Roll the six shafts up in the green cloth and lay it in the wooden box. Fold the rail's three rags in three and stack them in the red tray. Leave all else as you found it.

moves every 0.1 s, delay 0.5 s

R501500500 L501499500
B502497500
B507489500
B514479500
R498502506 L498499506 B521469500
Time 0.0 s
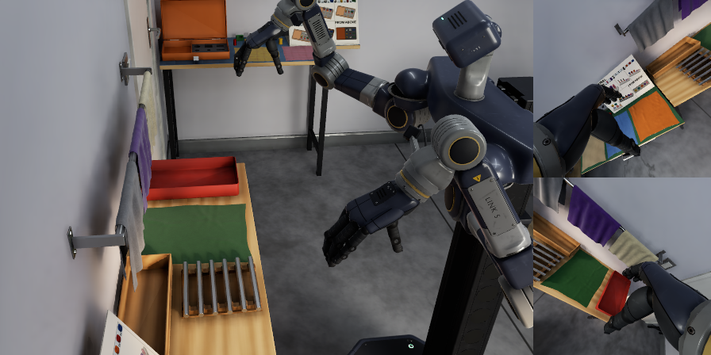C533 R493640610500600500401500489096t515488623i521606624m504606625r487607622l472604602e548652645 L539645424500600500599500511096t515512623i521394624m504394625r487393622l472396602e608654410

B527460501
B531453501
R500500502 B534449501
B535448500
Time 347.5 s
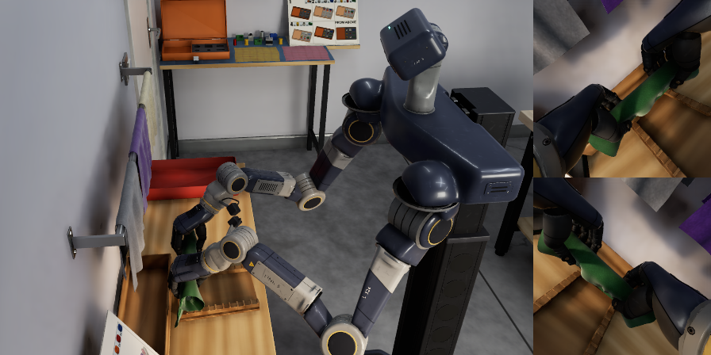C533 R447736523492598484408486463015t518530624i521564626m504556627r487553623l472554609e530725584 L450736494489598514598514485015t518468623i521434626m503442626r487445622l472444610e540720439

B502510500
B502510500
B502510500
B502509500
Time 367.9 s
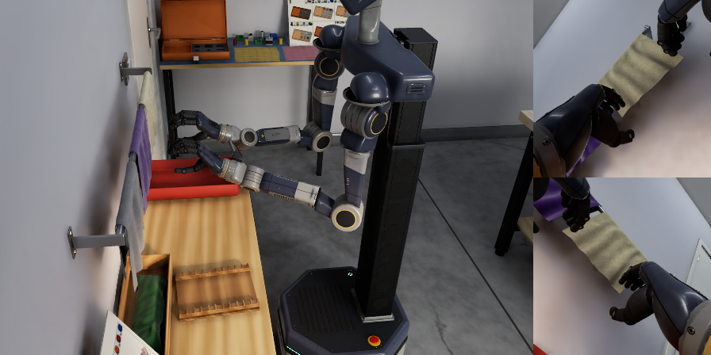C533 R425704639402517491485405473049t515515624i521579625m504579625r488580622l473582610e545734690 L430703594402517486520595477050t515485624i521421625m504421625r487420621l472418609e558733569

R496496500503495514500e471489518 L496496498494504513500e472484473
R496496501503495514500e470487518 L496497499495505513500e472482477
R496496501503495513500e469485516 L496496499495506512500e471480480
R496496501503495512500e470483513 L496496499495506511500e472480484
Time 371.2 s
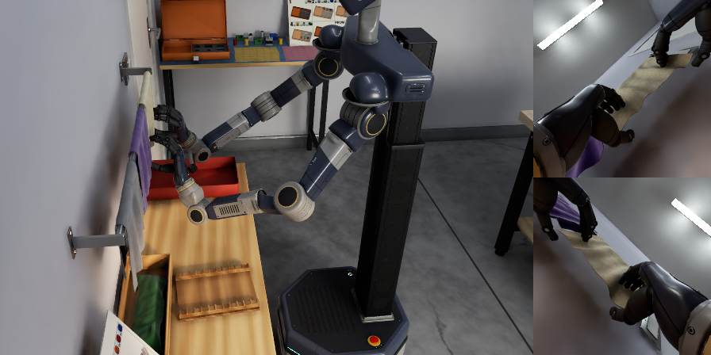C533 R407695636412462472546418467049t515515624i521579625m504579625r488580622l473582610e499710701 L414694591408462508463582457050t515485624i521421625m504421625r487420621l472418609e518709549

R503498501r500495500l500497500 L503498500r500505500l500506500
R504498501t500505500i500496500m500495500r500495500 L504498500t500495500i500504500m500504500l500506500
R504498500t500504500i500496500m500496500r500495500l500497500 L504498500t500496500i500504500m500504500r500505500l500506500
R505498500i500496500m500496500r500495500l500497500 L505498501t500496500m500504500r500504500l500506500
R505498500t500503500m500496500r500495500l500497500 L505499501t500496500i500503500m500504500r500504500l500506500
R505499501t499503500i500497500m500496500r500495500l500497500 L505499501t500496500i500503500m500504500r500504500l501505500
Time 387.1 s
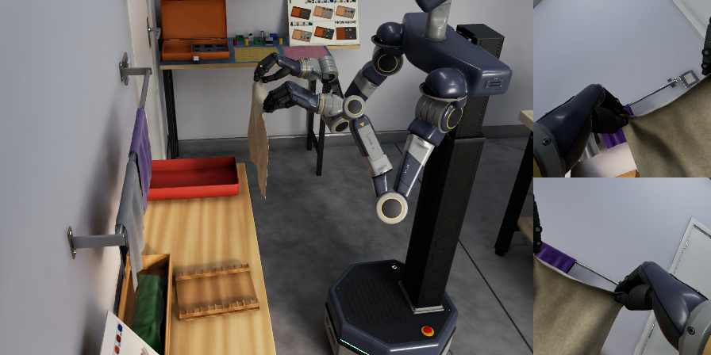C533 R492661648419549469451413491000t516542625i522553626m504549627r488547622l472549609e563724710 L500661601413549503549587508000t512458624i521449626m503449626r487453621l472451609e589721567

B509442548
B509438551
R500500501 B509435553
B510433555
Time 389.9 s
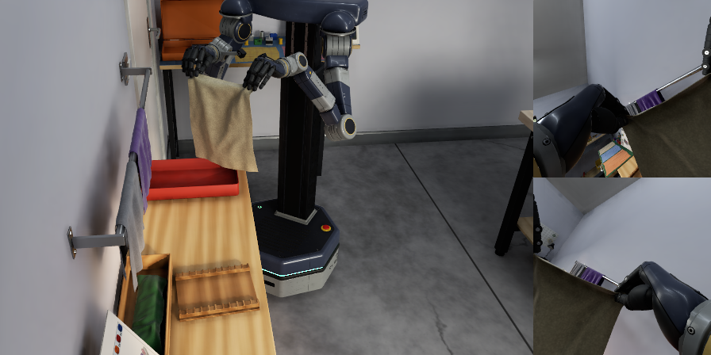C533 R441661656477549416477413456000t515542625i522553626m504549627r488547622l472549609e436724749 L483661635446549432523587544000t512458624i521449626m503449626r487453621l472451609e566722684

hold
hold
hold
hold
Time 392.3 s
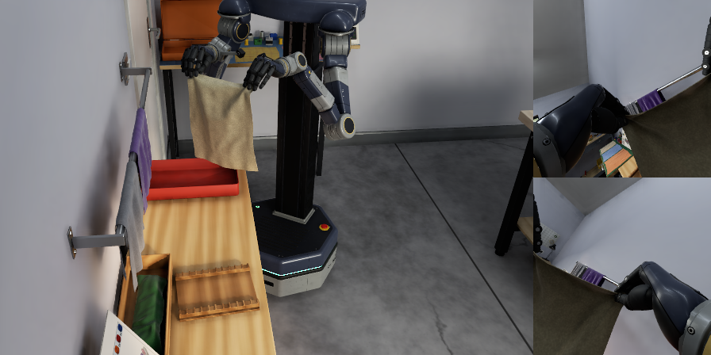C533 R441661656477549416478413455000t515542625i522553626m504549627r488547622l472549609e436724749 L484661635446549432522587544000t512458624i521449626m503449626r487453621l472451609e565721684

hold
hold
hold
hold
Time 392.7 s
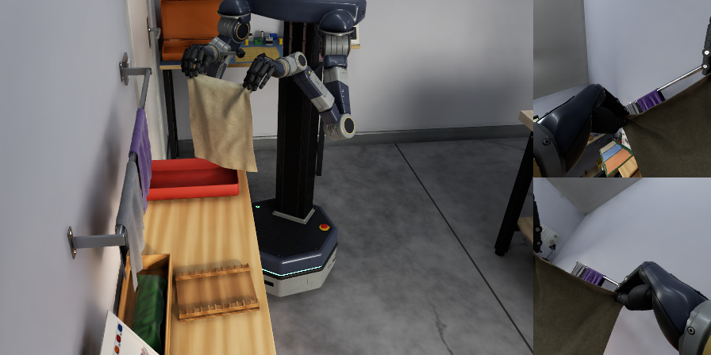C533 R441661656477549416478413455000t515542625i522553626m504549627r488547622l472549609e436724749 L484661635446549432522587544000t512458624i521449626m503449626r487453621l472451609e565721684

hold
hold
hold
hold
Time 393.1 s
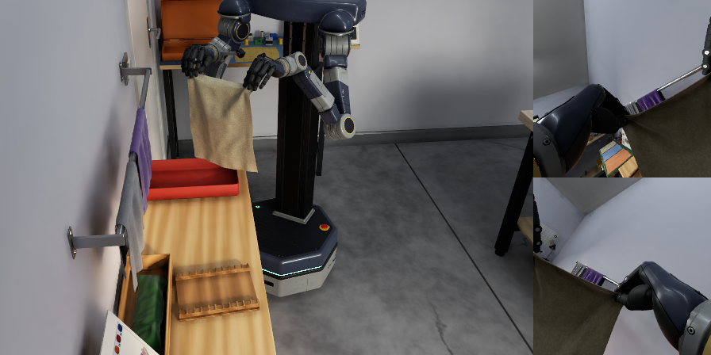C533 R441661656477549416478413455000t515542625i522553626m504549627r488547622l472549609e436724749 L484661635446549432522587544000t512458624i521449625m503449626r487453621l472451609e565721684

hold
R499499502500499500500 L499499505
R496500503500498500500 L497499509500499500500
R492500505500497500500 L494500514500497500500
R488501507500496500500 L492501519500497500500
R484501508500494500500 L490501525500496500500
R483501508500493500500 L489501528500495500500
R482501509500493500500 L487501529500495499500
R481501509500493500500 L487501528500495499500
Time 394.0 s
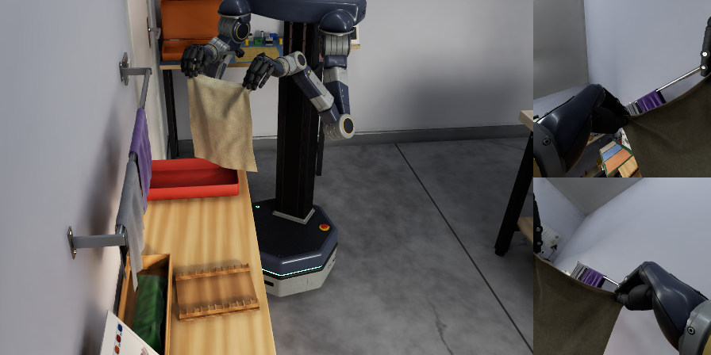C533 R440661656479549416479413455000t515542625i522553626m504549627r488547622l472549609e435724751 L483661637447549431522587545000t512458624i521449625m503449626r487453621l472451609e563722685

R481502508500493500500 L486502527500496500500
R481502508500494500500 L486502526500496500500e477493498
R483502507500495500500 L488502522500496500500e478492497
R485502505500496500500 L489502518500497500500
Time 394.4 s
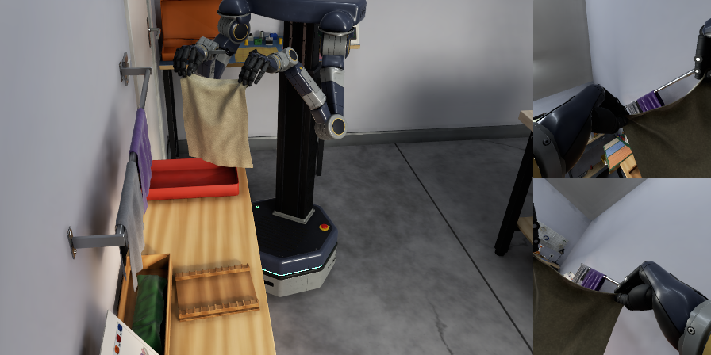C533 R433662659487550414483414453000t515542625i522552626m504549627r488547622l472549609e431724759 L478662647451549428519587546000t512458624i521449625m503449626r487453621l472451609e554722685

R486502503500497500500 L489503514500498499500
R487503502500497500500e491495512 L488503512500498499500
R487504502500497501500 L487504510500498500500
R486505503500498501500 L487505510500498500500
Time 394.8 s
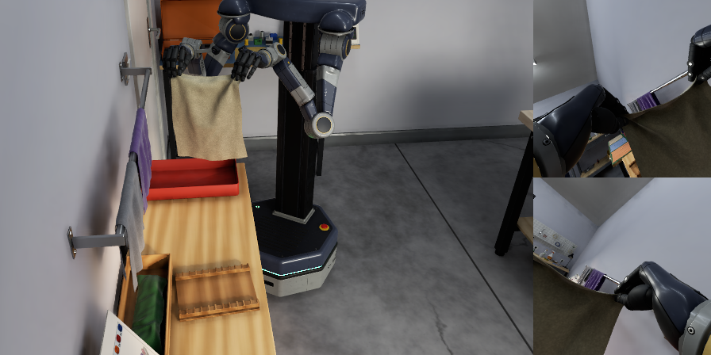C533 R425663662495549413487413452000t515542625i522552626m504549627r488547622l472549609e427723767 L472663658456549425516587547000t512458624i521449626m503449626r487453621l472451609e544719685

R486506502500498500500 L486507509500498500500
R487507502500498500500 L486507508500498500500
R487506502 L487506507
R489506501500499501500 L488506507500499500500
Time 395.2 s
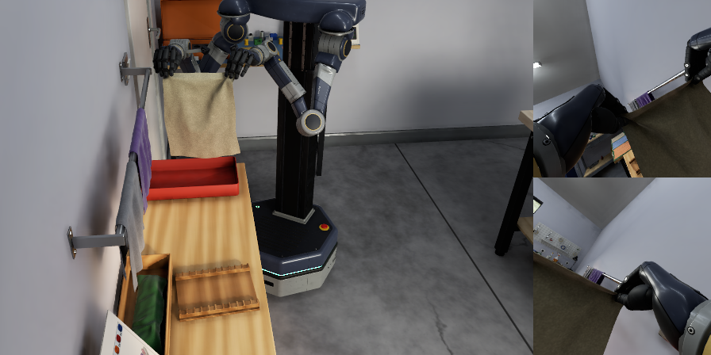C533 R418665663499550413490414451000t515542625i522552626m504549627r488547622l472549609e423721772 L466664664460550423515587548000t512458624i521449626m503449626r487453621l472451609e537717685

R491505501 L490506506
R492504501500499500500 L492504505500499500500
R495503501 L494503503
R498502501500499500500 L497502502500499500500
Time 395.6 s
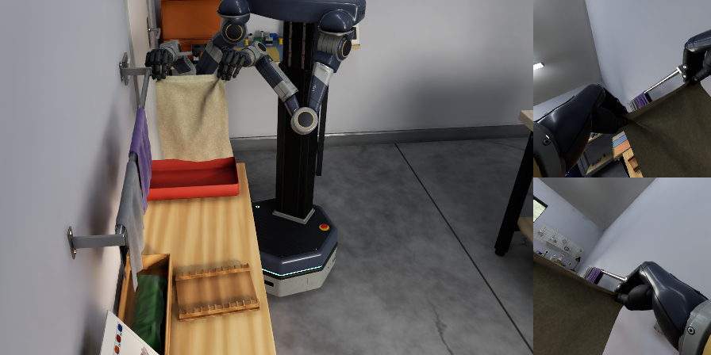C533 R412668664501549413492413451000t515542625i522552626m504549627r488547622l472549609e422720775 L459668667462550422514586548000t512458624i521449626m503449626r487453621l472451609e532716687

R500500500
R501499500
hold
hold
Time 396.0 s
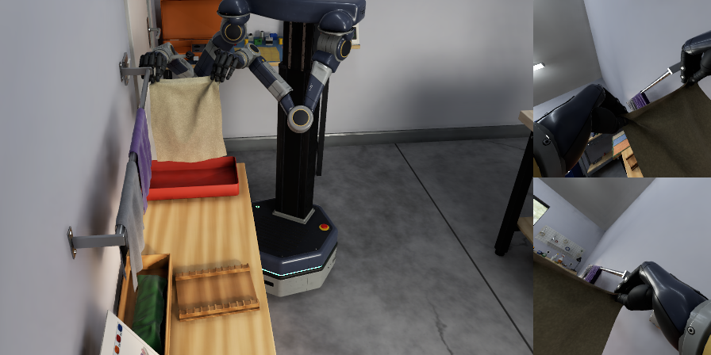C533 R407670664502550413493413450000t515542625i522552626m504549627r488547622l472549609e421720776 L455670669463550421514586548000t512458624i521449626m503449626r487453621l472451609e529716688

hold
hold
hold
R503499500 L502500500
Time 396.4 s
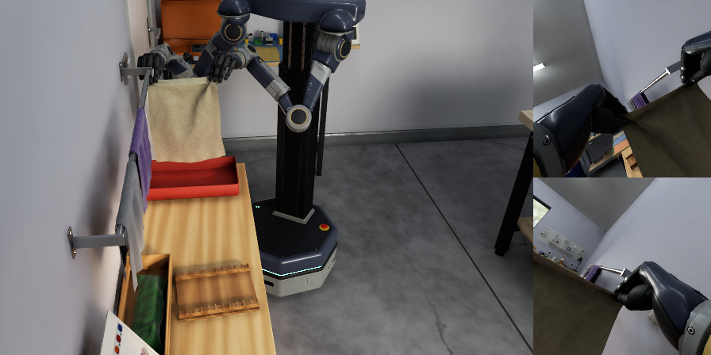C533 R406670664503550413493413450000t515542625i522552626m504549627r488547622l472549609e421720777 L454670670464550421513586548000t512458624i521449626m503449626r487453621l472451609e528715688

hold
hold
R501499501
hold
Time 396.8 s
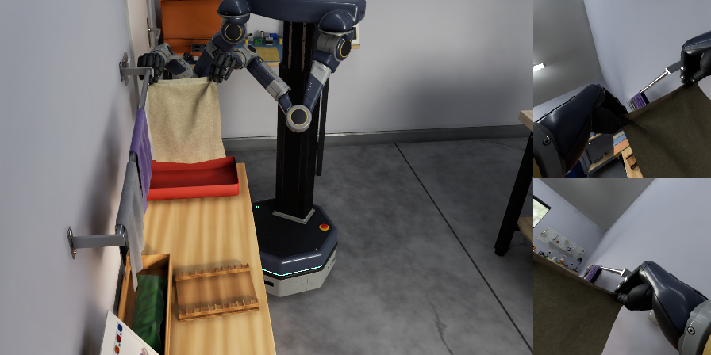C533 R406671664503550413493413450000t515542625i522552626m504549627r488547622l472549609e421720777 L454670669464550421513586548000t512458624i521449626m503449626r487453621l472451609e528715688

hold
hold
hold
hold
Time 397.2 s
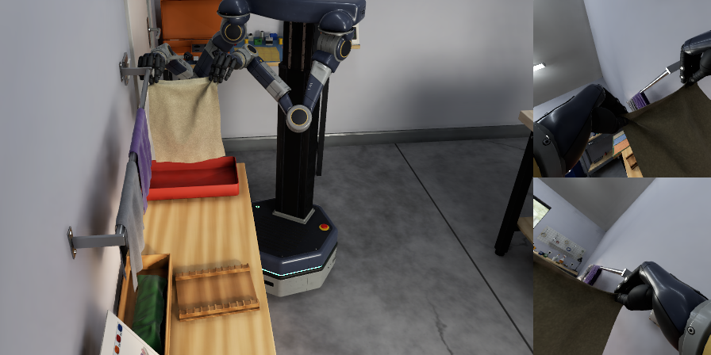C533 R407670664503550413493413450000t515542625i522552626m504549627r488547622l472549609e421720776 L454671669464550421513586548000t512458624i521449626m503449626r487453621l472451609e529716688

R502502500 L502502501
R502506500 L502506501
R502511501 L502511500
R502515501 L501515500e511506501
R502518500e511507505 L501518500e512507501
R502519499 L502520500
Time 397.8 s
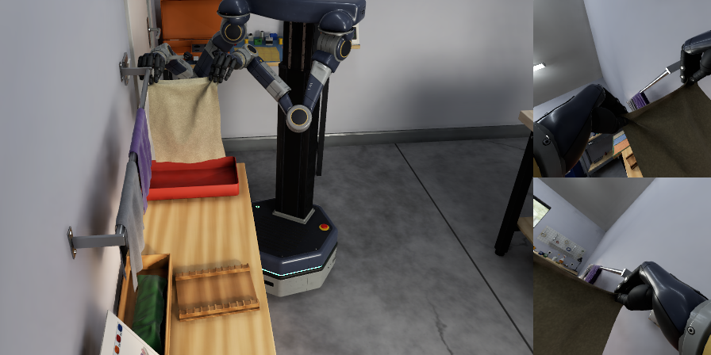C533 R407671664503550413493413450000t515542625i522552626m504549627r488547622l472549609e422720777 L454671669464550421513586548000t512458624i521449626m503449626r487453621l472451609e529716688

R501519499 L502519500
R502517499 L501517499
R502515497 L502516496
R502514494 L503514493
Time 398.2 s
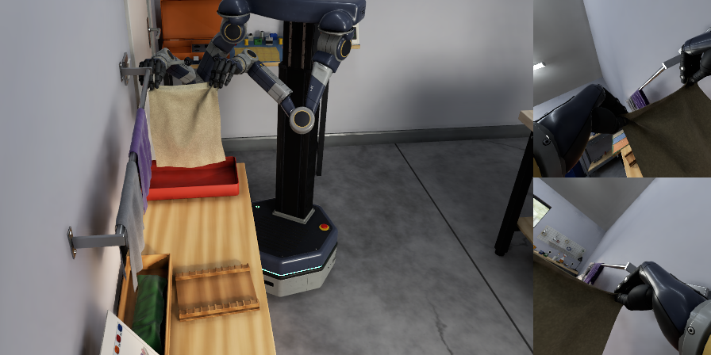C533 R407677664503549413493413450000t515542625i522552626m504549627r488547622l472549609e426723778 L454677669464550421513587548000t512458624i521449626m503449626r487453621l472451609e533719689

R503513491 L502513491
R503513488 L502513489
R502513487 L503513487
R503513487501500500500 L503514487
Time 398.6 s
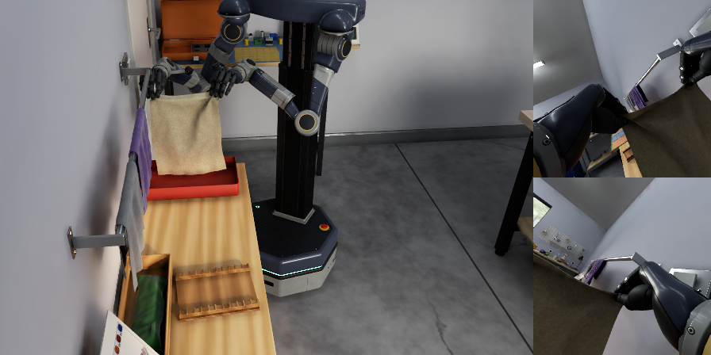C533 R407685663503549413493413451000t515542625i522552626m504549627r488547622l472549609e431726779 L454685668464550421513587548000t512458624i521449626m503449626r487453621l472451609e538722692

R503514486502500500500 L503514486501500499500
R503515484502500500500 L503515484503500499500
R503515483503500500500 L503516482503500499500
R503515482503500500500e490495493 L503516481503500499500e511501499
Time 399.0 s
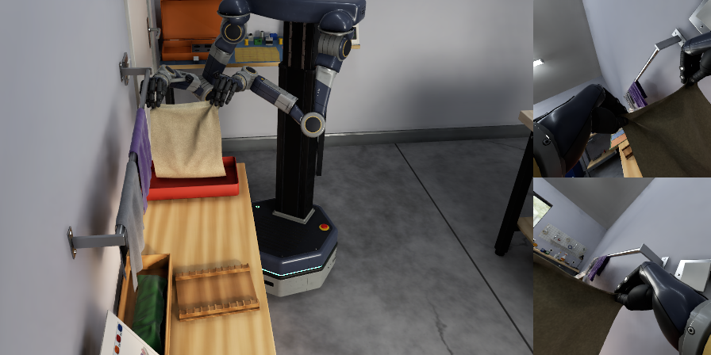C533 R407692658503550413493413450000t515542625i522552626m504549627r488547622l472549609e433727777 L455692663464550421513586549000t512458624i521449626m503449626r487453621l472451609e544725693

R503515482504500500500 L503516481504500499500
R503515482504500499500 L503515482504500499500
R503514482504501499500 L503514483504500499500
R503513483504501500500 L503513483504500499500
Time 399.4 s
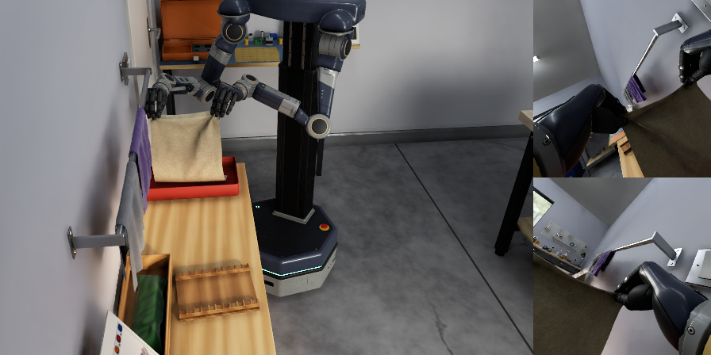C533 R408699651503553415493415447000t515542625i522552626m504549627r488547622l472549609e431726774 L456699656465553423514585551000t512458624i521449625m503449626r487453621l472451609e549726694

R503512485504500500500 L503512484504500499500
R502511486503500499500 L503511486504500499500
R502508488503500500500 L503509488503500499500
R502507491503500500500 L503507490502500500500
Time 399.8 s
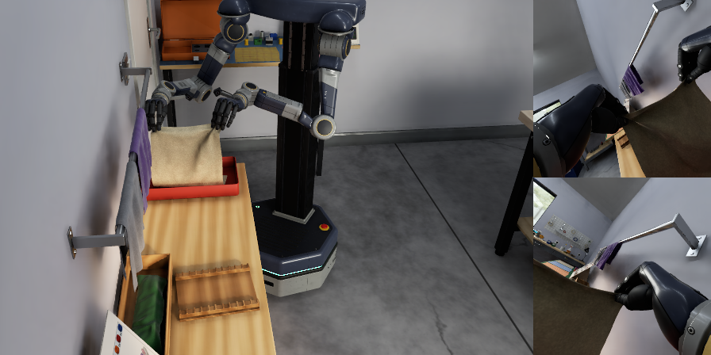C533 R409706643504558418492419442000t515542625i522552626m504549627r488547622l472549609e427724769 L456706648466558426516581556000t512458624i521449626m503449626r487453621l472451609e552727694

R502505494 L502505493502500500500
R502502496501500500500 L501503497
L501501499
hold
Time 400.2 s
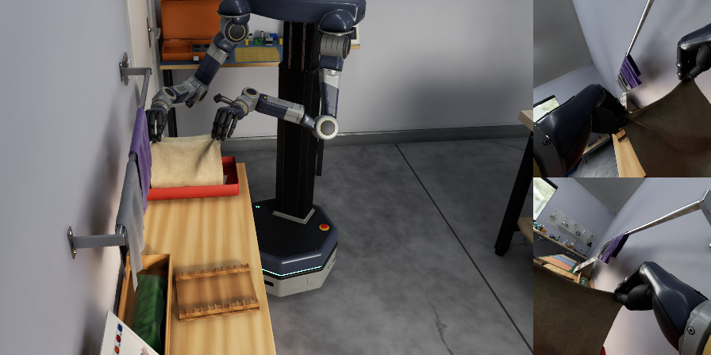C533 R410711637504561421492422438000t515542625i522552626m504549627r488547622l472549609e425722766 L457711642466562429517578560000t512458624i521449626m503449626r487453621l472451609e553727694

R501499501
hold
L501499501
R501501502 L501500502
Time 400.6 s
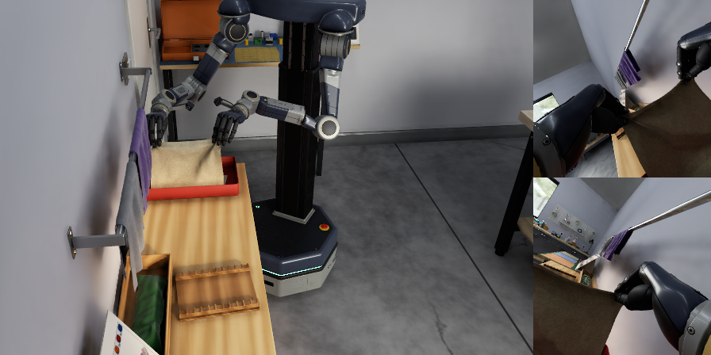C533 R410713634504564423492423436000t515542625i522552626m504549627r488547622l472549609e424721763 L458713639467564431517577562000t512458624i521449626m503449626r487453621l472451609e554727694

R501503504501500500500 L501502504501500500500
R501505508502500500500 L500506508502500499500
R500507511503500500500 L500509512503500499500
R500511514504500499500 L500511515504500499500
R500513517504500499500 L499513516504500499500
R500515519505500500500 L499515518504500499500
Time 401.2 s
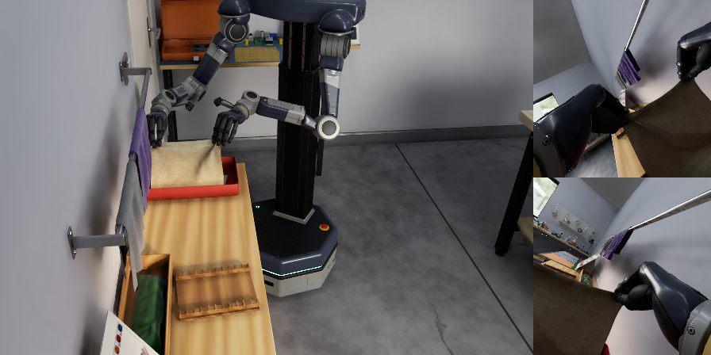C533 R410714635504564423492424436000t515542625i522552626m504549627r488547622l472549609e424721764 L458714640467564431517576562000t512458624i521449626m503449626r487453621l472451609e554727695

R499516519505500499500 L499517520505500498500
R499517520505500499500 L499517520505500498500e498501503
R499518521506500499500e507504513 L499517520506500499500e498501503
R499517521506500499500 L499518521506500499500e498502505
